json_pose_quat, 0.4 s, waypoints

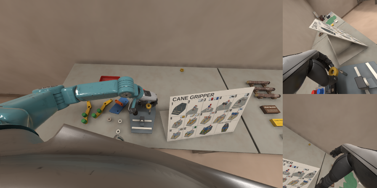R 426 -363 1297, 0 0 -100, 100 0 0, 96, tips 15 -12 123, 21 106 124, 4 106 125. L 376 46 895, 0 0 -100, -54 84 0, 25, tips 15 -25 125, 24 -66 125, 6 -64 125. Base. Head 15 57. Camera 111 18 1426, 52 14 -84, 26 -97 0
{"right": {"position": [0.426, -0.363, 1.297], "rotation": [0.001, -0.707, -0.707, 0.001], "gripper": 0.096, "thumb": [0.015, -0.012, 0.123], "index": [0.021, 0.106, 0.124], "middle": [0.004, 0.106, 0.125]}, "left": {"position": [0.376, 0.046, 0.895], "rotation": [0.000, -0.280, 0.960, 0.002], "gripper": 0.025, "thumb": [0.015, -0.025, 0.125], "index": [0.024, -0.066, 0.125], "middle": [0.006, -0.064, 0.125]}, "base": [0.000, 0.000, 0.000], "head": [0.264, 1.001]}

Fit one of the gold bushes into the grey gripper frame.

{"right": {"position": [0.426, -0.363, 1.298]}, "left": {"position": [0.366, 0.035, 0.888], "rotation": [0.000, -0.280, 0.960, -0.002], "gripper": 0.011, "thumb": [0.016, -0.042, 0.121], "index": [0.023, -0.058, 0.123], "middle": [0.006, -0.057, 0.122]}, "head": [0.262, 1.000]}
